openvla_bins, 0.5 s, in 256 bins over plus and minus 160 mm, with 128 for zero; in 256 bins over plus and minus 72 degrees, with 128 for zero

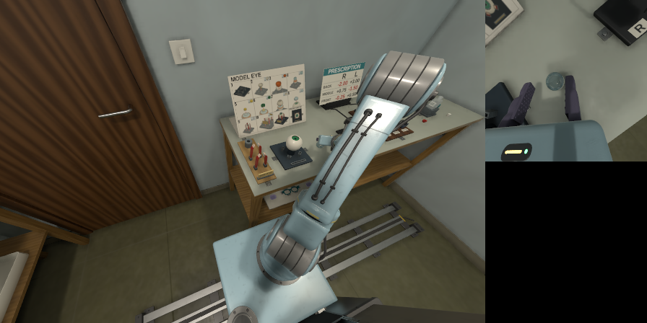R 425 -100 783, 13 -18 97, 99 13 -11, 52. Base. Camera 602, 0 -63 -78

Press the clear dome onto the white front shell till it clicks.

125 131 143 128 128 128 184 128 128 128
